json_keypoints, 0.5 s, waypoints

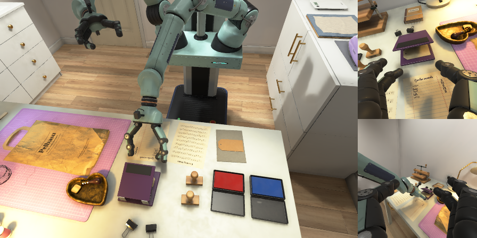R 537 -308 356, 74 67 -7, 67 -74 0, 102, tips 0 -56 177, 15 85 178, -15 53 179. L 836 -115 63, 75 1 -66, -8 -99 -12, 101, tips 0 56 176, 15 -85 178, -15 -49 178. Camera 1194 113 700, -64 -16 -75, -18 98 -5
{"right": {"points": [448.1, -388.5, 364.8, 496.3, -262.9, 356.6, 578.0, -354.0, 356.4], "thumb": [0.0, -55.9, 176.5], "index": [15.2, 84.7, 177.9], "middle": [-15.2, 53.2, 178.5]}, "left": {"points": [745.2, -116.8, 141.6, 830.5, -175.0, 55.8, 840.7, -55.7, 69.7], "thumb": [0.0, 56.3, 176.3], "index": [15.2, -85.1, 178.2], "middle": [-15.2, -48.6, 177.9]}}

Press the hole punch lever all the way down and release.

{"right": {"points": [448.7, -388.4, 365.2, 497.1, -263.1, 357.0, 578.4, -353.7, 356.8], "thumb": [0.0, -55.1, 176.5], "index": [15.2, 84.9, 177.7], "middle": [-15.2, 53.8, 178.5]}, "left": {"points": [774.3, -116.0, 200.8, 860.8, -164.8, 116.1, 868.7, -63.0, 127.9], "thumb": [0.0, 50.7, 176.3], "index": [15.2, -69.8, 177.4], "middle": [-15.2, -39.1, 177.9]}}
